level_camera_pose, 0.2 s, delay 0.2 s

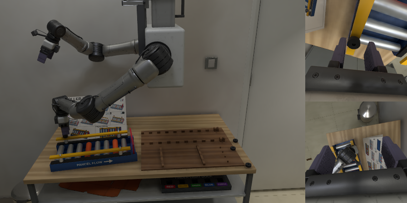R -591 270 1339, -50 87 -2, -3 0 100, 94. L -517 678 1261, 0 100 0, 27 0 -96, 38. Base. Camera 810, -1 37 93, 100 3 0
R352568585450587498497500600094 L371669565500600500527500404038 B500500500

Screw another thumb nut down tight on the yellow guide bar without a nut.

L392668564500600500555500416038
